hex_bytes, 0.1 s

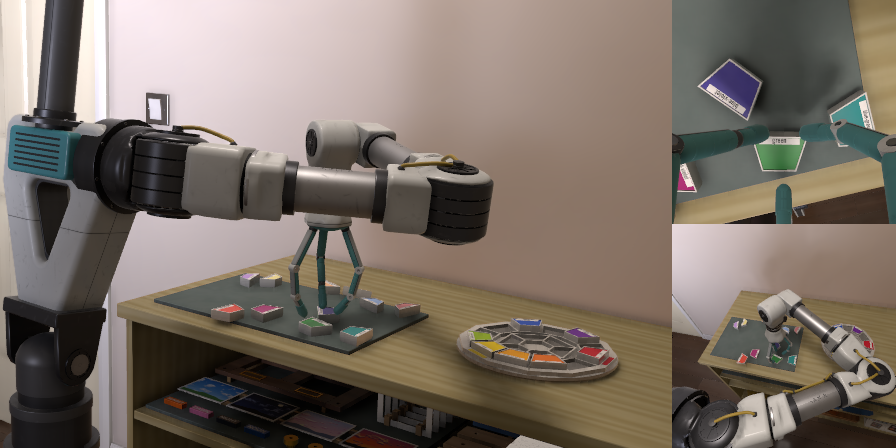R -1 440 1475, 1 100 0, 18 0 -98, 48, tips 0 -22 199, 19 11 199, -41 23 199. Base. Camera 494, 1 19 98, 100 -4 0

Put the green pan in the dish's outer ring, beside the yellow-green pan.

7F9802806800800800B9E800800800800800800800800800800800800
